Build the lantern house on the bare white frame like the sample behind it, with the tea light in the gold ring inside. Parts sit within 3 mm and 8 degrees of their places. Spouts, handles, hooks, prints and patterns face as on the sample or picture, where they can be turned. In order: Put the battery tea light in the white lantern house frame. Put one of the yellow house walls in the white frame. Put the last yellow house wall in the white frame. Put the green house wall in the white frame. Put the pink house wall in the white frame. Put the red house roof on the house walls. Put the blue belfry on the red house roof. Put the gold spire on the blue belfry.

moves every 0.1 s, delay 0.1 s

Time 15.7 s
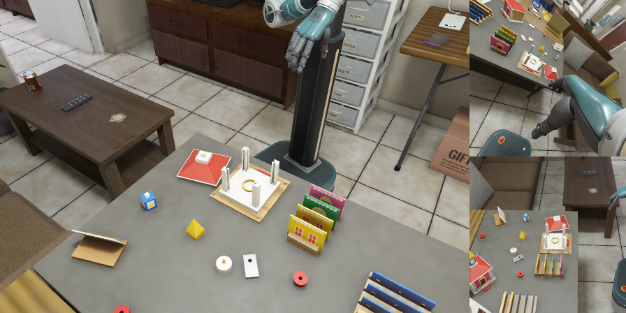C543 R554612469499600501426500432096t515488623i521606624m504606625r487607622l472604602e540605550

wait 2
Ri501500500r500489501l500498501
Ri502500500m501500500r500458494l502476507
Rm502500500r502436467l506446496
Rm502500500r503447447l507438468
Ri501500500r502475452l504460454
hold
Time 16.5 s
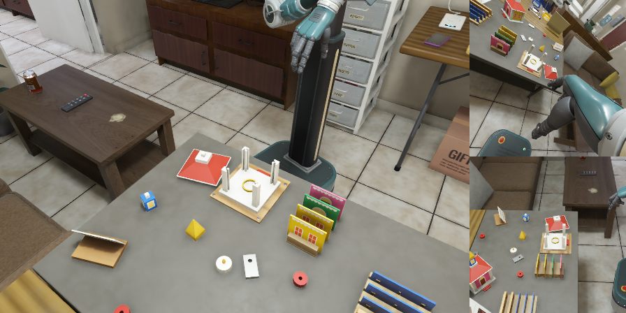C543 R554612469499600501426500432096t515488623i523606624m506606625r490540582l478542588e540605550

Rl501500485
Rr500500498l501500497
Rl501500498 B501502500
B504508500
Rl501500498 B509517500
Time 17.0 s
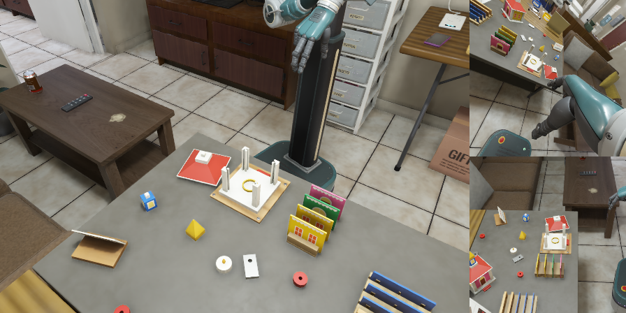C543 R555612469499600501426500432096t515488623i524605624m506606625r490540567l479539562e541605549

Rl500500498 B513525500
B517533500
B521540500
R500500499 B524546500
B526551499
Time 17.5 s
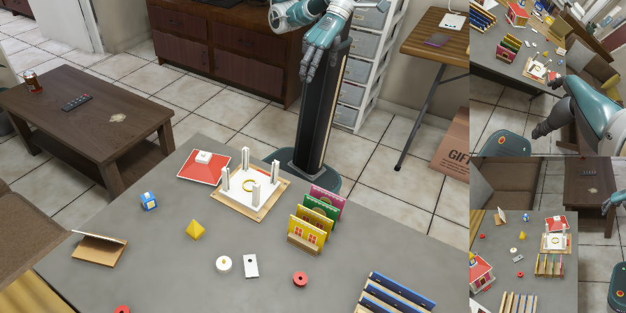C543 R560612450499600501426500432096t515488623i524605624m506606625r490540567l478539560e546605528

B528555499
B530558500
B531560500
B532561500
B532561500
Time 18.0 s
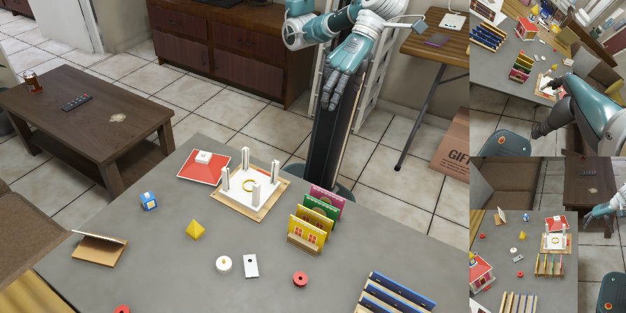C543 R568612416499600501426500433096t515488623i524605624m506606625r490540567l478539560e555605493

B531559500
B530557499
B528554499
B526550500
B523544500
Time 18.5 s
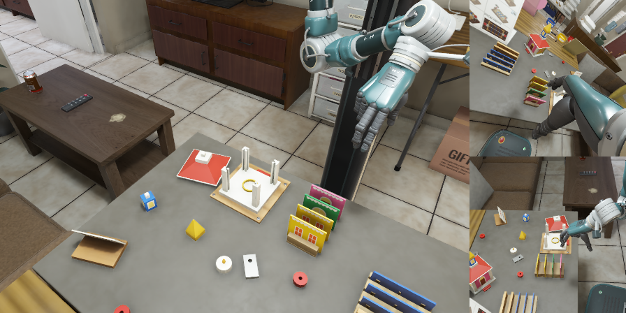C543 R577612381499600501426500433096t515488623i524605624m506606625r490540567l478539560e564605460

B519537500
B516530500
B512523500
B508516500
B504508500
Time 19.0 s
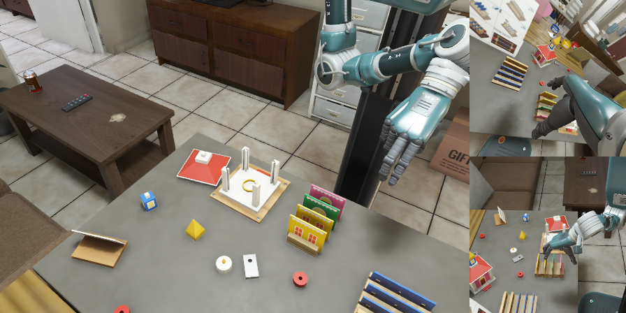C543 R582612362499600501426500433096t515488623i524605624m506606625r490540567l478539560e568605443

hold
hold
hold
hold
hold
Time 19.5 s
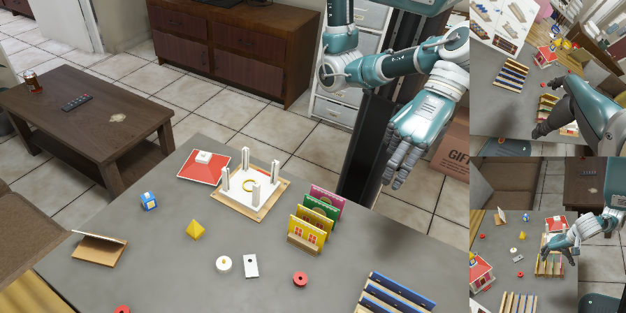C543 R582612362499600501426500433096t515488623i524605624m506606625r490540567l478539560e568605443

R496503499t500504501i500493501m500496500e493501499
R488506498t500509501i500488501m500491500e483502498
R477512496t500511501i500486501m500488500e469502498
R468517494t500513500i500488500m500488500e455501497
R460520493t500512500i500489500m500488500e447498498
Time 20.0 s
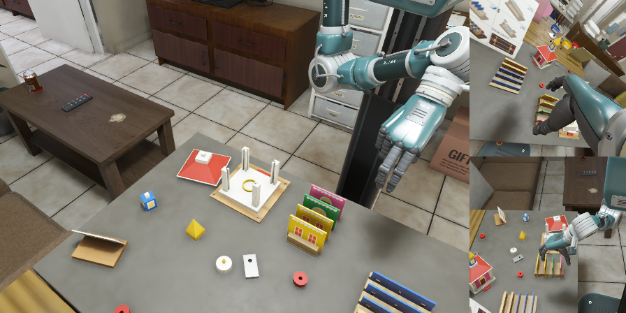C543 R575616360499600501426500433082t515497624i524592626m506596625r490540567l478539560e556605441

R455522492t500513500i500489500m500488500e454497504
R454523491t500507500i500496500m500488500e466497510
R455523491t500506500i500495500m500495500e473497512
R456522492t500504500m500495500e475497511
R456522492t500504500e476496510
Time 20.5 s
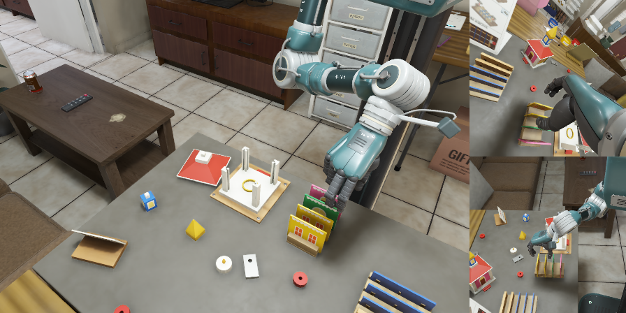C543 R550628355500600501426500433055t515511624i524581626m506581625r490540567l478539560e536604445

R455523491t500501500m500498500e478495508
R455523491t500507499i500496499m500496499r500501498l501500498e479494506
R456524492499501500500t500501500i500499500m500499500r500500499l501500499e481494505
R456523491t500507499i500496499m500496499r500500498l500500499e482494502
R456523491t500498500i500502500m500501500r500500501l500500501e483493499
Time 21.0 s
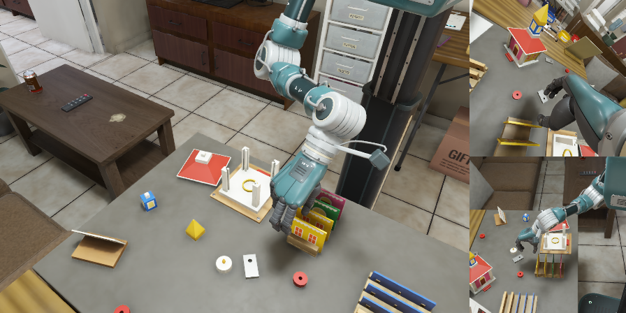C543 R525641351500600500425500434045t515517624i524577625m506577625r490540565l479539559e525600448

R456523491e484493497
R457524492t500497501e486493495
R458523492e487493493
R465519493e490493492
R474516495e493495492
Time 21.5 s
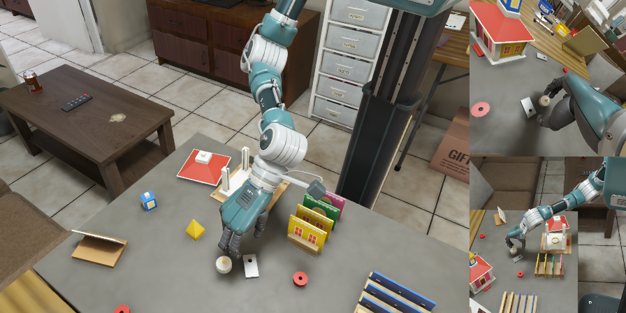C543 R501653346500600500425500434048t515515624i524578625m506578625r490540566l479539560e518597445

R485511496
R494507498
R499503499
hold
R501501500
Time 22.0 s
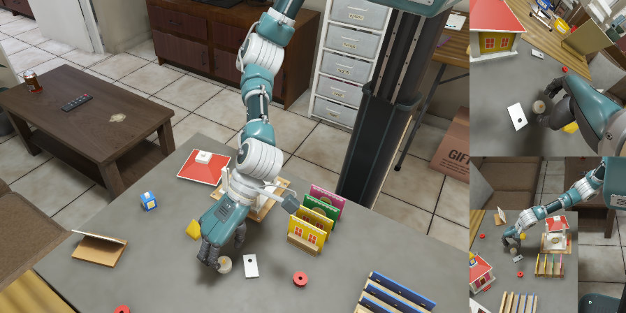C543 R495658345500600500425500434048t515516625i524578625m506578625r490540566l479539560e517596444

hold
hold
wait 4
R502499501
hold
hold
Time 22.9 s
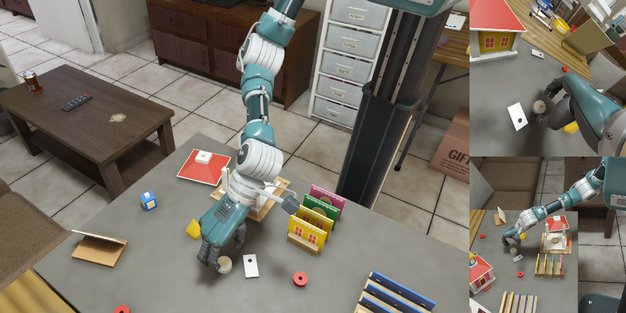C543 R495658345500600500425500434048t515516625i524578625m506578625r490540566l479539560e517596444

hold
R500504500
R499509500
R498514500
R498518500
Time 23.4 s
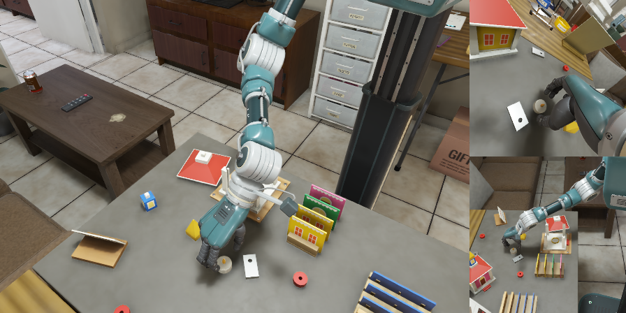C543 R494662345500600500425500434048t515516625i524578625m506578625r490540566l479539560e518596443

R500516500
R501511500
hold
hold
hold
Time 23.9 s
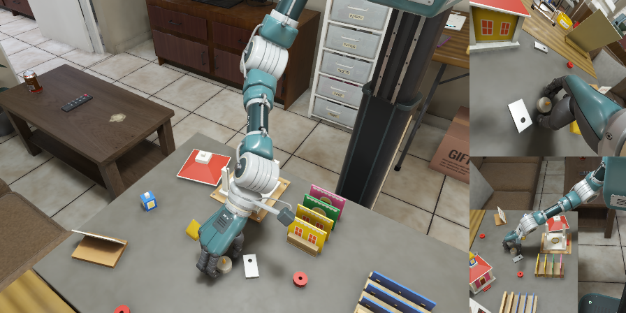C543 R494667345500600500425500434048t515516625i524578625m506578625r490540566l479539560e519597442

Rt500507500i500495501m500495501
R501500500t500512500i500489501m500490501
Rt500512500i500488500m500488500
Rt500504499i500498499m500498499l500500499
Rt500509498i500497499m500497499r500500498l500500498
Rt501516495i499495498m500495497r500500497l501500497
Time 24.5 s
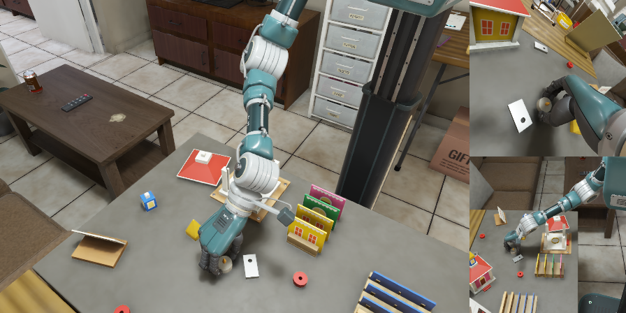C543 R494667345500600500425500434031t515524625i524570625m506570625r490540566l478539560e519597442

Rt501517495i499491498m500492497
Rt501516496m500491497r500500497l501501497
R501496500i499491498r500500497
R501490500l501500498
R502480502r500500497l500500498
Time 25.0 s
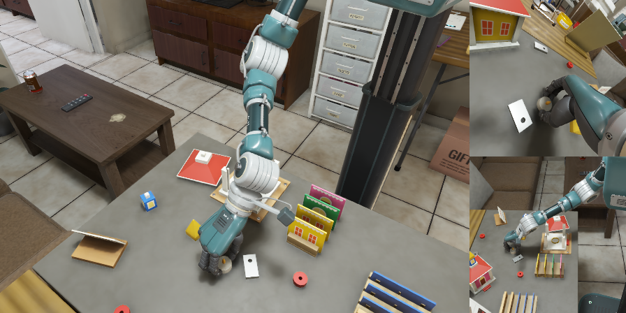C543 R494666345500600500425500434028t515527624i524570625m506570625r490540562l479540555e519597442

R503468506500498501500e488496512
R505460514500497501500r500501497l500500498
R507458524500495500500r500501497l500501498
R510464534501494499500
R513471542501494499500
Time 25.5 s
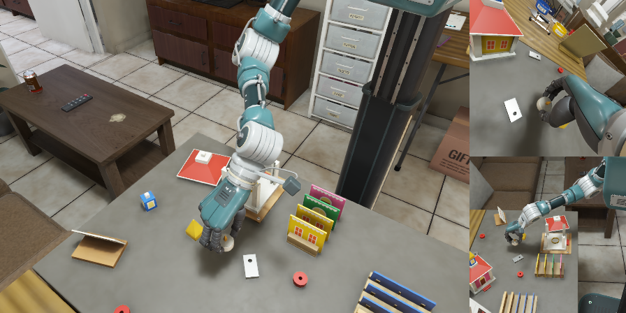C543 R496648352499600499429499430028t515526624i524569625m506569625r490541558l479540552e512595456

R515479547500494500500r500501499l500501499e489491548
R516485549500494500500
R516490550501494499500
R516494551501494499500r499501499
R515499551500494500500
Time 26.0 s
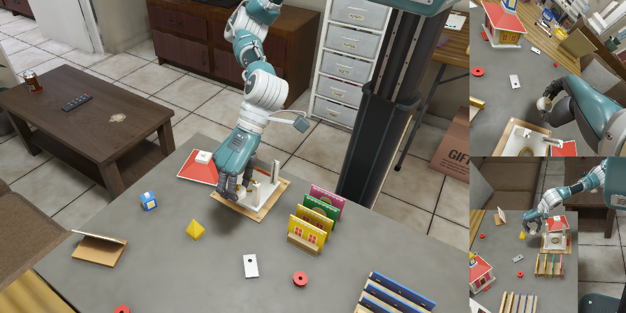C543 R503638378500600500437500422028t515526624i524569625m506569625r490542557l478541551e509588484

R516503551500495500500
R514515542500496500500
R509533526e506491522
R505541512501499500500
R502538504
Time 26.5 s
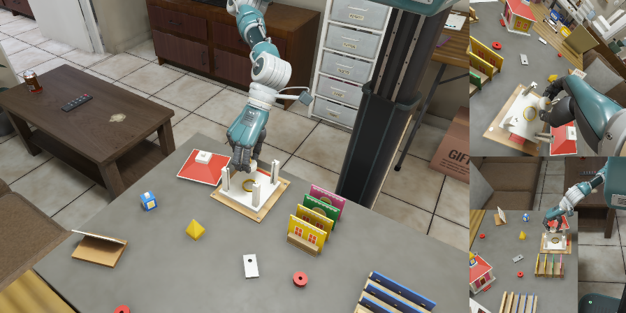C543 R509648400500600500443499418028t515526624i524569625m506569625r489542556l478541551e512582500

R501529500
R501518500
R502508500
R501503500
R501501500
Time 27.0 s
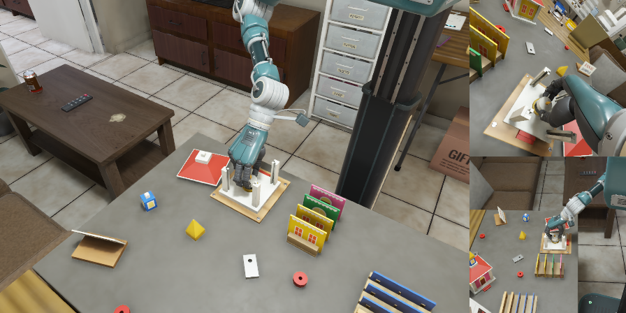C543 R509659400500600500443500418028t515526624i524569625m506569625r489542556l478541551e515585499

hold
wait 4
R501500500
R502502501500500499500
R502504501
R501504501
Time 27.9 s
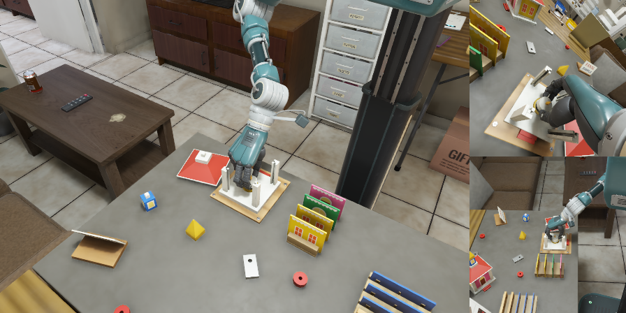C543 R510660401501600500443501418028t515526624i524569625m506569625r489542556l478541551e515585499

R501503500
R501503500
R501503500
R501503500
R501502500
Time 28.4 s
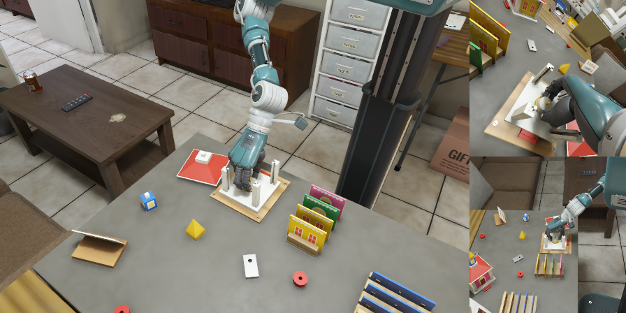C543 R509662401501600500443500418028t515526624i524569625m506569625r489542556l478541551e515585499

R501501500
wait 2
R502500500t501508498i499496499m500496499
Rt500501500i500500501m500499500
Rt500499500i500501500m500501500
R501500500t500499500i500502500m500502500
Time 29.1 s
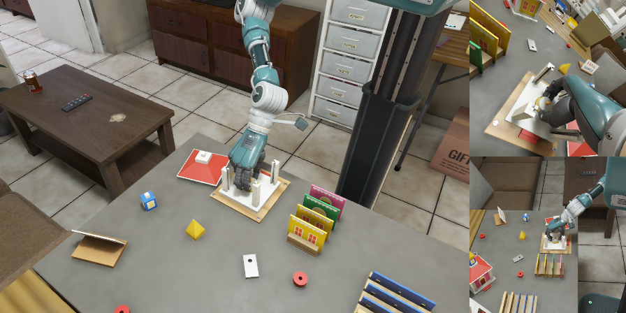C543 R510662401501600500443500418030t516525624i524570626m506570625r489542556l478541551e515585499

Rt500498500i500502499m500503500
R501499500t500498500i500503500m500503500
R501495500t500493500i500505500m500507501r500500503l500499501
R501489499t500494500i500504500r500499504l501498505
R501478499m500503500r501497504l500499504
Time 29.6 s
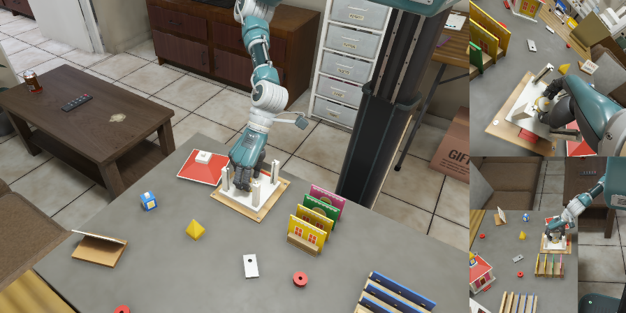C543 R510660401501600500443501418042t515519624i524576625m506576625r490542558l478540553e515585499

R500469500r500499505
R500466500r500500504l500500502
R501467500r500500504e487487504
R501475500r500500502l501500502
R501485500r500500502
